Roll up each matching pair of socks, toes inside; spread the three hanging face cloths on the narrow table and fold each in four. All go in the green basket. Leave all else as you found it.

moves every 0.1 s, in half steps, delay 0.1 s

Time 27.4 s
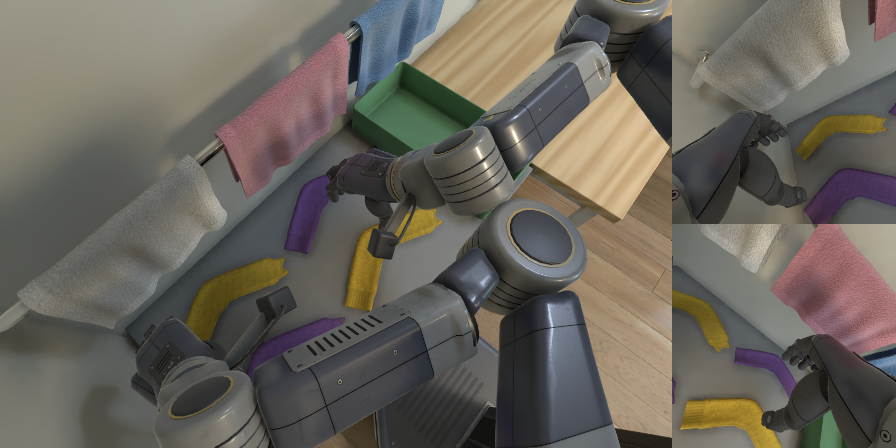C566 R503630312500600500423500564074t515503625i521592626m504593625r488593622l472593608e580580350 L453624260500600500586500449073t515497625i521409626m504408625r488408621l473409608e540585277

R460556484501506502500t500501500i500500499m500497500r500497500l500498501e458528478 L473564496501498502500t500499500i500502500m500503500r500503500l499500500e484534494
R458556485501506502500t500505500i500499500 L473564496501498502500t500495500i500503500e487534495
R458554485500508500500t500512500i500494500m500495500r500497500l500497501 L474562498500496500500t500488500i500507500m500505500r500503500l499499500
R458552488500508500500t500501500i500498500m500499500 L474560501t500499500i500501500m500501500
R456550489501506502500t500507500i500494500m500496500r500496500l500497500 L473558504t500493500i500505500m500504500r500503500l500501500
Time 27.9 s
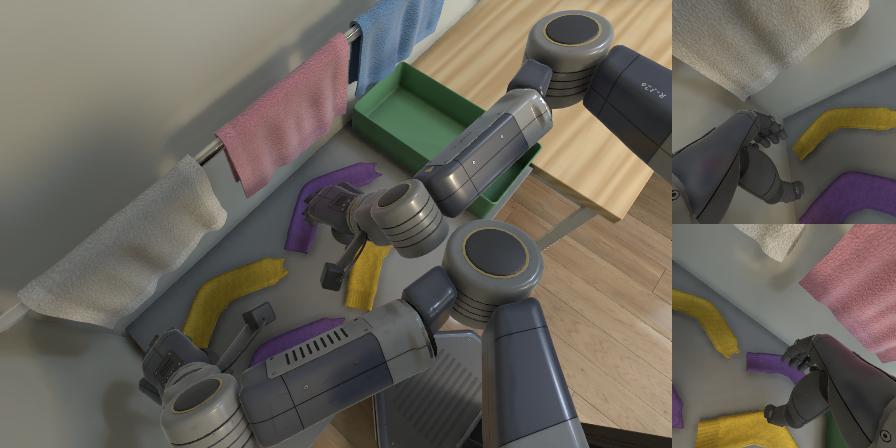C566 R490647308500600500428500570061t515511625i521587625m504588625r488588622l472589609e569588343 L444643260501600500587500451061t515489625i521414625m504412625r488412621l472410609e535594275

R456548489501506502500t500496500i500499500e462520470 L473556504501498502500t500504500i500499500m500502500l500499500
R457546491500508500500t500499500i500497500m500496500r500496500l500498500e460518467 L475554505501496502500t500501500i500502500m500504500r500503500l500502500
R457544491500508500500l500499500e465520466 L473550506l500502500
R456542492501506502500t500501500i500497500m500497500r500497500l500497500e465520463 L474546508t500499500i500503500m500503500r500504500l500504500
R451538495501506502500t500506500i500497500m500499500e464516462 L472544512t500494500i500503500m500501500
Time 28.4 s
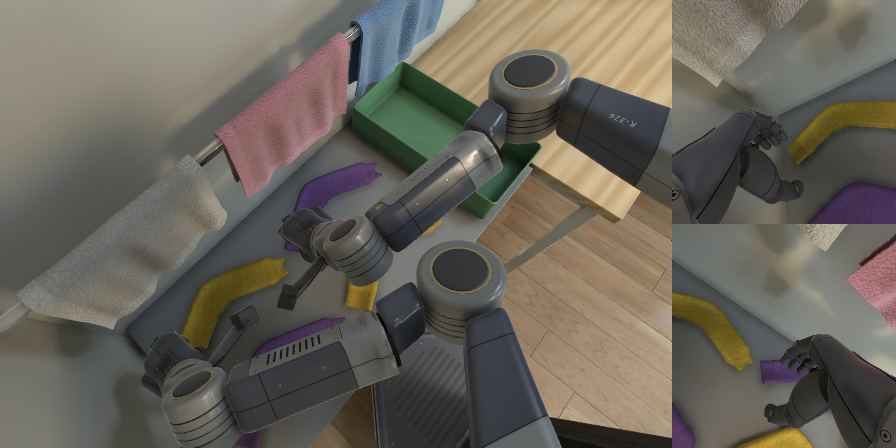C566 R479659306500600500432500574058t515510625i521584625m504584625r488584622l473586609e558594333 L437656261500600501588500452058t515490625i521417625m504416625r488415621l473414609e530601272

R446538496498506501500t500502500i500497500m500497500r500497500l500497500e461514457 L469544514t500498500i500503500m500503500r500503500l500502500
R442536496498506501500t500506500i500497500 L465542516t500495500i500504500r500502500l500502500
R441532499501506502500t501514498i500491499m500494499r500496500l500497500 L465540519t501486498i500509499m500506499r500504500l500504500
R447532500501506502500t500502500i500498500m500499500 L465536519t500498500i500501500m500501500e468506493
R451532499501506502500t500509499i500494500m500496500r500496500l500496500 L471536518t500490498i500506499m500505499r500504500l500504500e468504493
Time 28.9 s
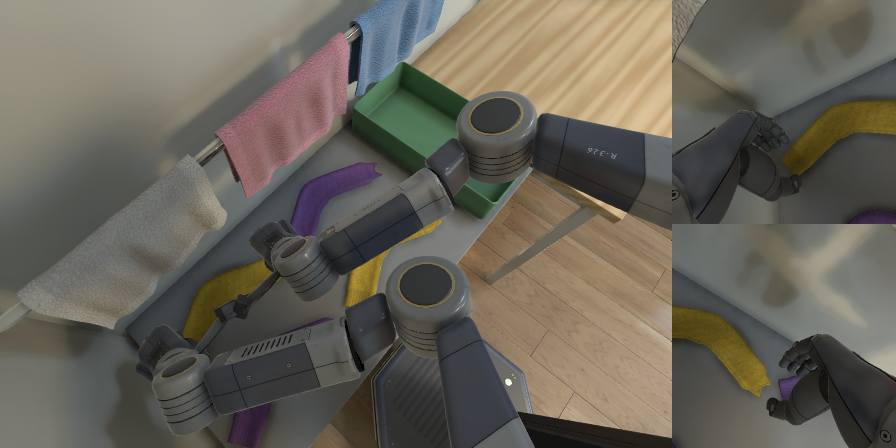C566 R462669305501600500437501578040t516522624i521576625m504579625r488579622l473581609e548597319 L427669266500600500588500452040t516479624i521425625m504421625r488421621l472419609e522605270

R460530501501506502500t499495501i500501501 L477534516t499504500i500499500m500502500l500502500
R471528503501506502500 L483532511
R482528502 L490530510
R491528501 L495528506
R497524502 L498524504
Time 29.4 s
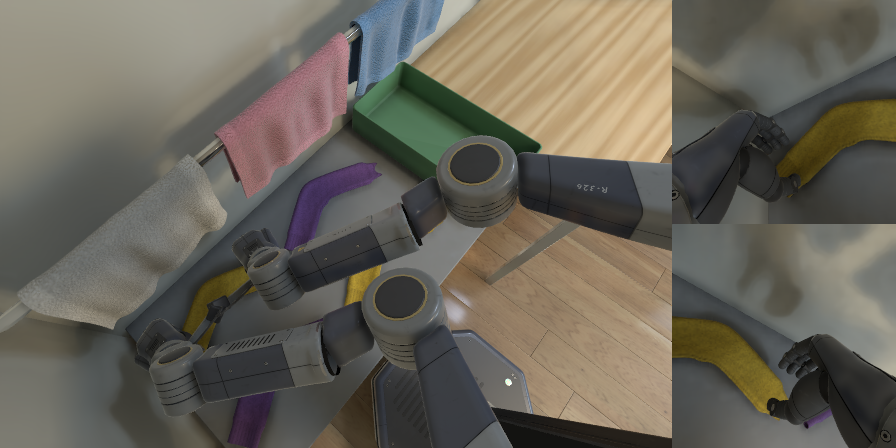C566 R454678305500600500440500580044t515518625i521577626m504576625r488577622l472579609e542601306 L422678270500600501588500452043t515482624i521424625m504423625r488423621l472421609e517608267

R501520502 L501520502
R503516501 L503514501
R502510499 L503508501
hold
L503500501
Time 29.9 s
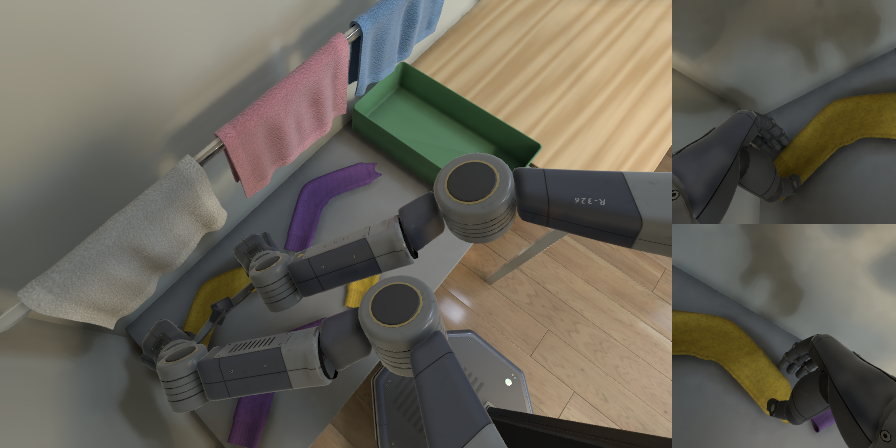C566 R454682305500600500440500580044t515517625i521577626m504576625r488577622l472579609e542602303 L422682270500600501588500452043t515482624i521424625m504423625r488423621l472421609e517610266

hold
hold
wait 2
R506498501
L503496501
hold
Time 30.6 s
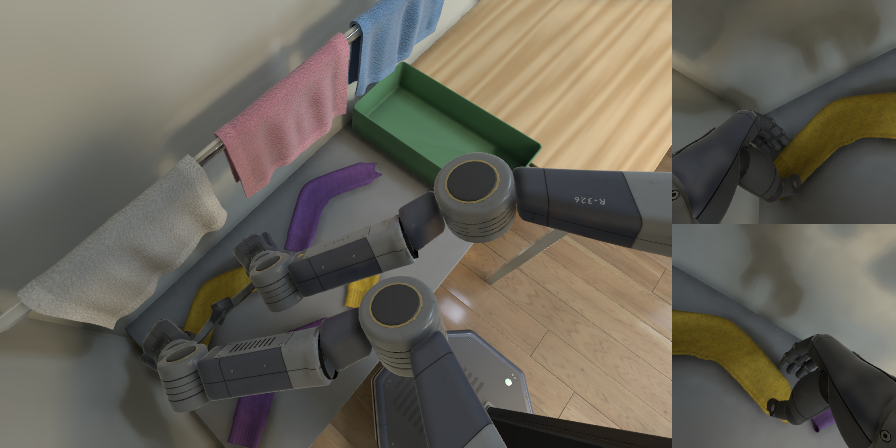C566 R454682306500600500440500580044t515517625i521577626m504576625r488577622l472579609e542602304 L422682270500600501588500452043t515482624i521424625m504423625r488423621l472421609e517610266

hold
hold
R504504499 L503504498
R504510499 L503510498
R504512499 L504514499
R504512499 L504514499
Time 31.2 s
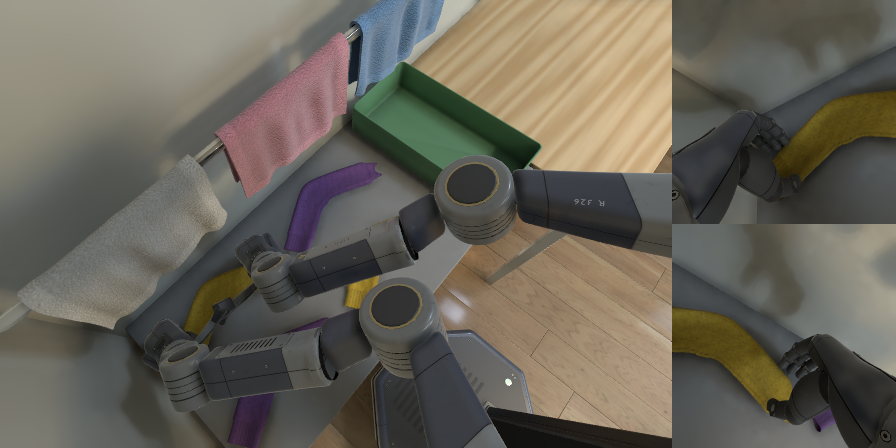C566 R454684306500600500440500580044t515517625i521577626m504576625r488577622l472579609e542603302 L422684270500600501588500452043t515482624i521424625m504423625r488423621l472421609e517611265

R505512497 L503512498
R505510497 L502510499e493498500
R504506499 L502506499
R503500501
hold
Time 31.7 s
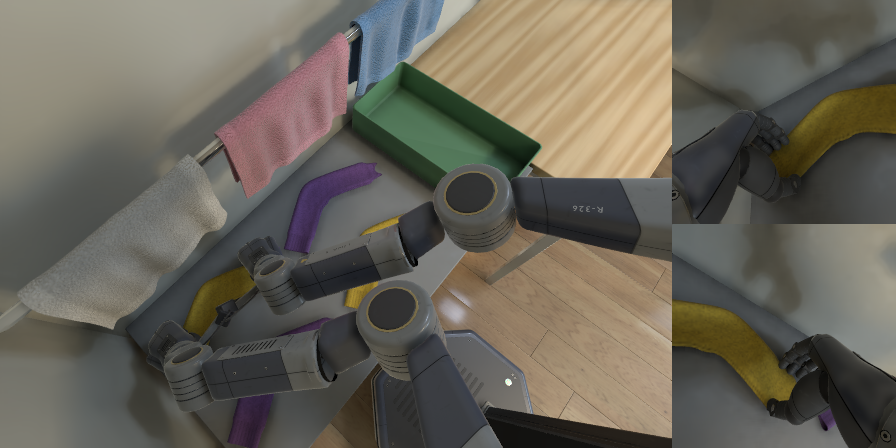C566 R454687305500600500440500580044t515517625i521577626m504576625r488577622l472579609e542605301 L422687270500600501588500452043t515482624i521424625m504423625r488423621l472421609e516611265

hold
Rt500501499i500498499r500497500l500497500 Lt500498500i500502500m500502500r500502500l500502500
Rt501507499i500495499m500499500r500494500l500494500 Lt501494500m500501500r500505500l500505500
Rt501512498i500493499m500497500 Lt501488499i500506500m500503500l500505500
Rt501517497i500492499m500496499 L503498501t501483497i500508499m500504499r500504500l500504500
Rt501514497i500492499m500495499r500497500l500497500 Lt501486497i500508499m500505499r500504500l500504500
Ri500494499m500495499r500496500l500496500 Lt501490498i500507499m500505500r500505500l500505500
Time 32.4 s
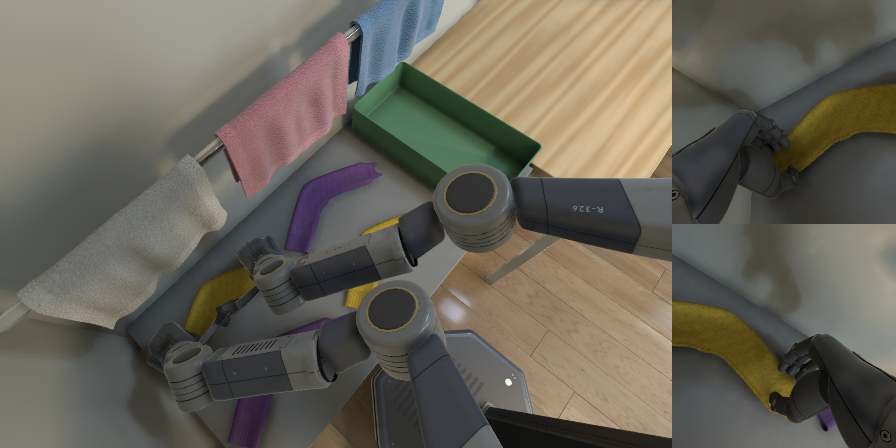C566 R454687305500600500440500580021t516534622i521567624m504572624r488571622l472573609e542605301 L422687270500600501588500452021t516466622i521432624m504428624r488429621l472427609e516611265

Rt500504499i500495499m500496500r500495500l500495500 Lm500505500r500505500l500505500
Rt499488503i500505501m500499501r500501500l500501500 Lt500499500i500503500r500505500l500504500
Rt499489503i500504501m500499501r500501500l500501500 Li500502500m500503500r499504500l500504500
Rt499494502i500503501m500501500r500497500l500497500 Lt499501501m500502500r499504500l500504500
Rt500506499i500496500m500499500l500496500 Lt499503502i500500501r500503500
